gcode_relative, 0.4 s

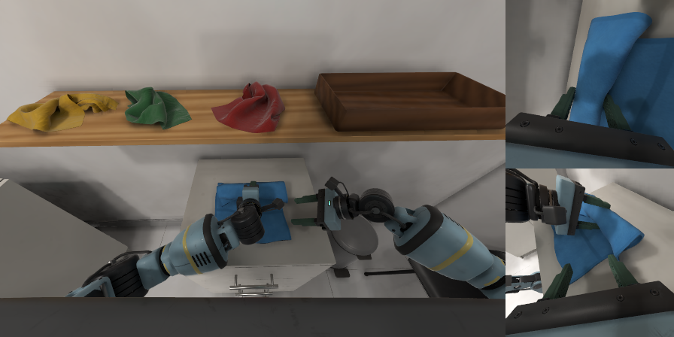R 441 -142 827, 23 77 -60, 96 -29 -1, 66. L 535 -3 798, 84 -7 -54, -54 -3 -84, 52. Base. Head 0 49. Camera 185 0 1324, 66 0 -75, 0 -100 0

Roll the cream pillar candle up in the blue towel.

T1 G91 G1 X25.3 Y-25.7 Z12.6 A-2.2 B0.4 C-0.8 S66.3
T2 G91 G1 X1.7 Y-0.3 Z2.0 A0.0 B0.0 C0.0 S66.6
